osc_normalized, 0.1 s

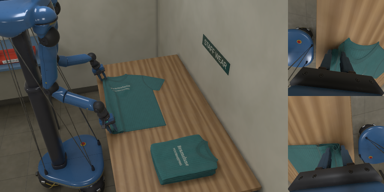R 349 -316 25, 31 0 -95, -95 0 -31, 32. L 349 309 25, 31 -1 -95, 95 0 31, 29. Base. Camera 301 -1732 1389, 15 78 -61, 98 -21 -3

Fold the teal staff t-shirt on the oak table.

[0.000, 0.000, 0.000, 0.000, 0.000, 0.000, 0.31, 0.000, 0.000, 0.000, 0.000, 0.000, 0.000, 0.30, 0.000, 0.000, 0.000]
